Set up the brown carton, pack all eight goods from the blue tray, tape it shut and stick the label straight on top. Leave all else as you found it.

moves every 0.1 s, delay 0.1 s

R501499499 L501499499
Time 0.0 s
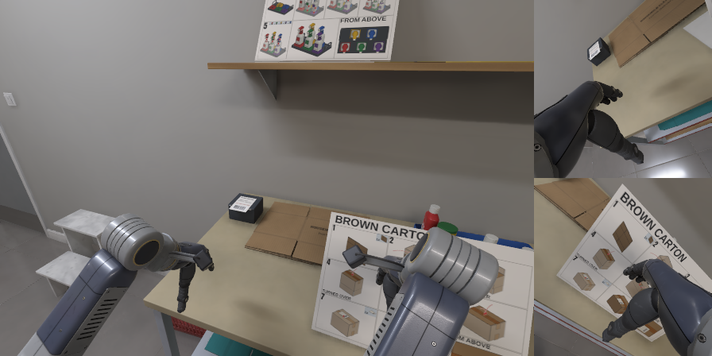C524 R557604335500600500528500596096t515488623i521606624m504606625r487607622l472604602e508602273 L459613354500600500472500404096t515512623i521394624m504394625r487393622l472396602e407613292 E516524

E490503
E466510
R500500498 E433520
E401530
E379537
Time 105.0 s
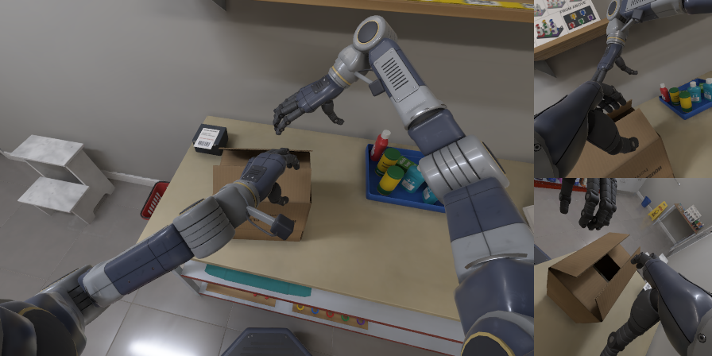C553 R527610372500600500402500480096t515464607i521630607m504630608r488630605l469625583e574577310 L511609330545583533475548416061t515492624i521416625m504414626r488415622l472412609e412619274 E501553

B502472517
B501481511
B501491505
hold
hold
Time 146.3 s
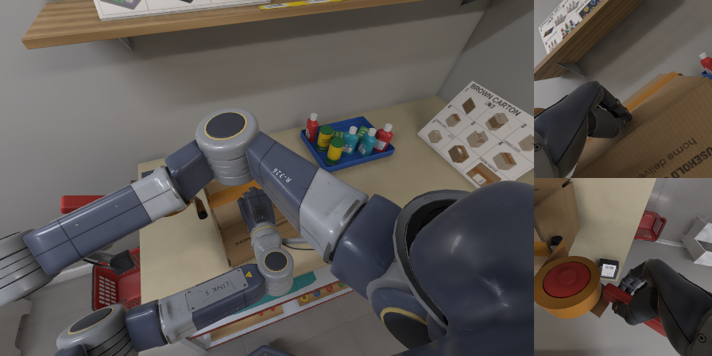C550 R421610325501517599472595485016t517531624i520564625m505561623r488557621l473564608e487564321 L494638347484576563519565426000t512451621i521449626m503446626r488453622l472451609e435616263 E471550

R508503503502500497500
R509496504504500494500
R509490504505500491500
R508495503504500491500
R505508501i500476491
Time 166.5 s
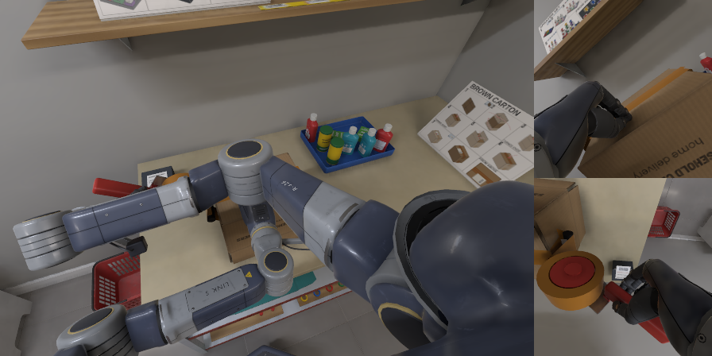C550 R426617338514519597469594486016t517533624i518566626m504561624r488556621l473559609e492579322 L494638347484576563519565426000t512451621i521450626m503446627r488453622l472451609e435616263 E471550

R497476498495500516500t492533483i502472489m501491496r500497499
R494464497496500514500
R493457496497500511500
R497459498498500508500i505471489m502490496r500499500
R502464499498500506500
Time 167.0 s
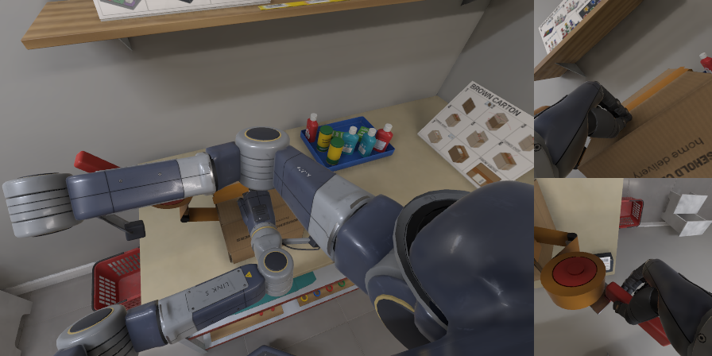C550 R423601337507530595445581478016t515533624i515566625m503562624r487555621l473559609e498576327 L494638347484576563519565426000t512451621i521450626m503446627r488453622l472451609e435616263 E471550

R506467501498500504500e505485507
R507467501499500504500i500476490e506486507
R509468502499500505500t495534484i500478492r501494498e509488508
R511468502499500505500
R513467504499500504500t496534484i500477491
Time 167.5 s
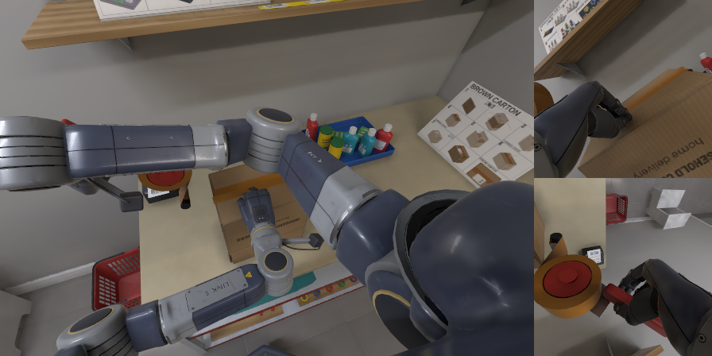C550 R426585337503534594438574475016t513532624i520564626m505562624r487558622l473559609e501569331 L494638347484576563519565426000t512451621i521450626m503446627r488453622l472451609e435616263 E471550

R513470503499500503500i498479492
R508482501499501502500
R503493500
hold
R500499499501500499500t498534484
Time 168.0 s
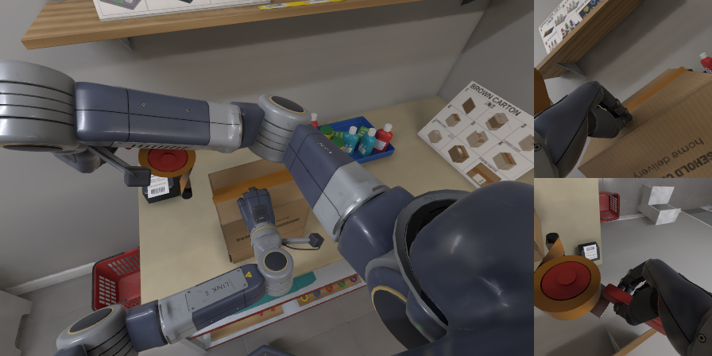C550 R431573339502537593433569474017t513531624i521564626m505562624r487559622l473559609e504566334 L494638347484576563519565426000t512451621i521450626m503446627r488453622l472451609e435616263 E471550

R500499499501501500500
R502496502502506505500
R503494506503511511500
R507496512503513513500
R510501518503514513500
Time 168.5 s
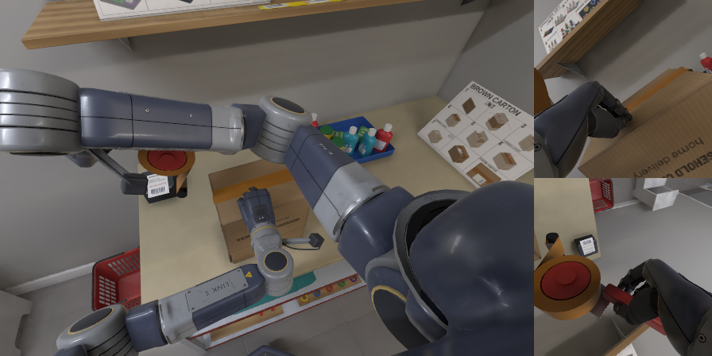C550 R432572341508535594423562484017t513531624i521564626m505562624r487558622l473559609e505566334 L494638347484576563519565426000t512451621i521450626m503446627r488453622l472451609e435616263 E471550

R514506524503514514500t499534484m499490495r501494497
R517510528502513515500
R520513532502512515500
R523514534501512515500e533521506
R526515536500512515500e536522504
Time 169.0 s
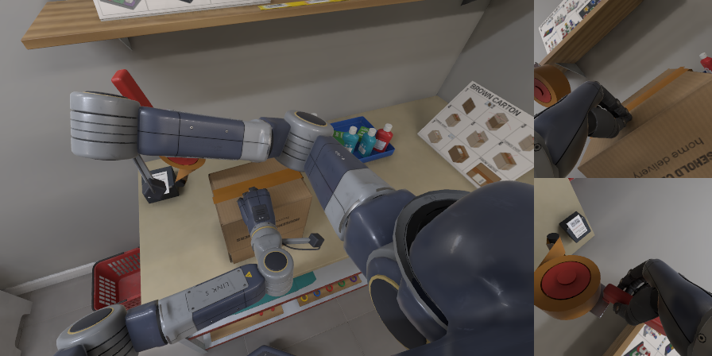C550 R441577357522536591407537507016t514531624i521564626m504561624r488558621l473559609e516575337 L494638347484576563519565426000t512451621i521450626m503446627r488453622l472451609e435616263 E471550

R529515537499511515500e538523501
R532515537498511516500
R535514537497511516500t500534484
R537511536495511515500
R539508535494510515500
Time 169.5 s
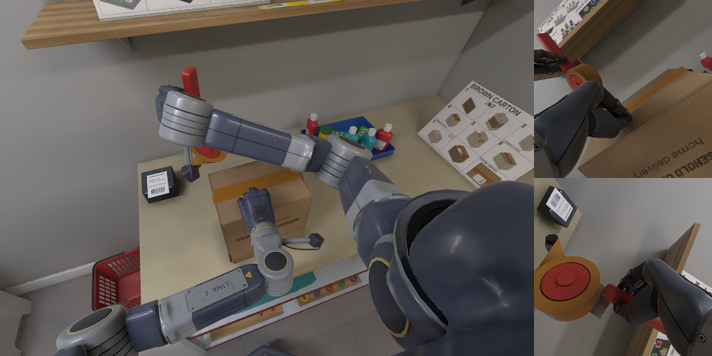C550 R459587377528548583404509527016t514531624i522564626m504561624r488558621l473559609e536589336 L494638347484576563519565426000t512451621i521450626m503446627r488453622l472451609e434616263 E471550

R542507533494510515500e533518488
R543505530493510515500e531514488 L500502498
R544502528491510514500e526511489 L500488494
R545500525490511514500t501535484e522509489 L499471490499500500500t504501501m501504498r500501500l500499500
R545498521490511514500e519506491 L488454493494501503500t504508502i500496501m500496499r499492501l498493501
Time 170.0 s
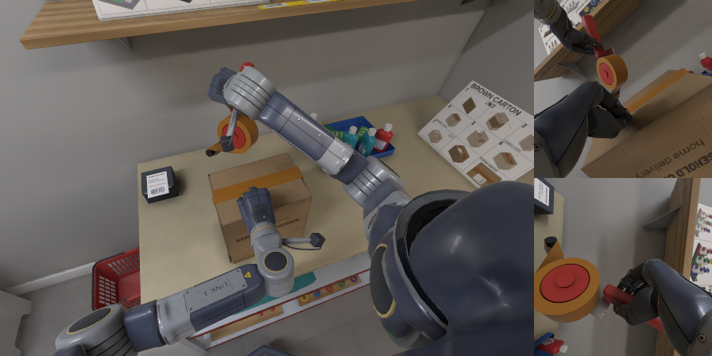C550 R483591395527567569412488546016t514531624i522563626m504561624r488559621l473559609e553598329 L494634345484577562519564425000t511452622i521451625m503446626r488454621l472451609e434615262 E471550

R545497517489511513500e517503493 L475446498487503505500t504523503i501483502m500481501r499481502l497481502
R545497514489511512500e515500495 L466444499485506506500t504528503i501475501m500479500r499471502l498472501
R544496512488511512500t502535484e514498496 L463447498486509506500t502527501i500476500m501485499r500474500l501478499
R544496509488512511500e512496498 L459453496489513506500i499483498m501489498r501485498l502488499
R543495505488512510500e511495499 L455459493492518506500r501494498l502493498
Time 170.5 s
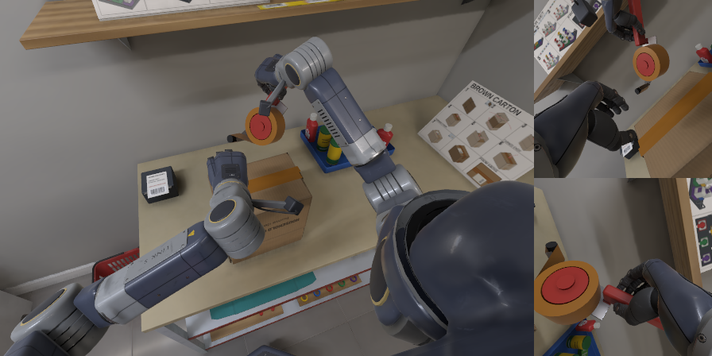C550 R508591404520586547428480567016t514531624i522563626m504561624r488558621l473559609e563600325 L478607344482587545504547412042t515482625i521425627m504425626r487423623l471423610e423607268 E471550

R541495500488513510500e511495499 L454470490496522505500m500496500
R540495496488514509500 L456481487500524503500r500499500l501497499
R539495492488514508500t503535484 L458490485502524502500
R537495489488514508500 L459496484504524502500
R536495486489514508500 L459501483505524501500e468500442
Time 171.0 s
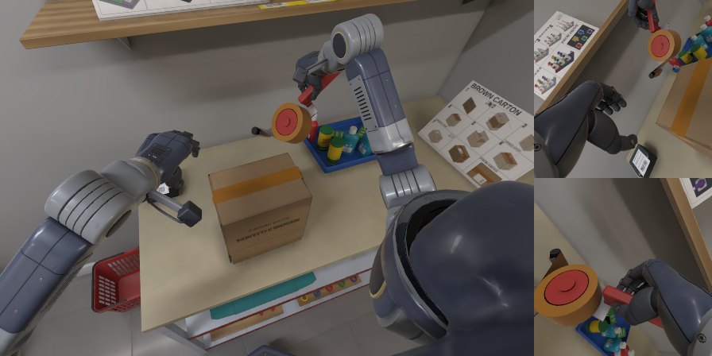C550 R528590403514596525448486584016t514531624i522563626m504561624r488558621l473559609e569597324 L457595340493588547468543416052t515487624i521420625m504420625r487419622l472417609e399603252 E471550

R535496484489515507500 L459506483506523501500
R532496482490515506500 L458510482507521501500
R528495481490514506500 L458514481507520501500
R526495479490514506500t504535484m501492497 L456518478508520501500
R526495477490514505500 L454522476509519501500
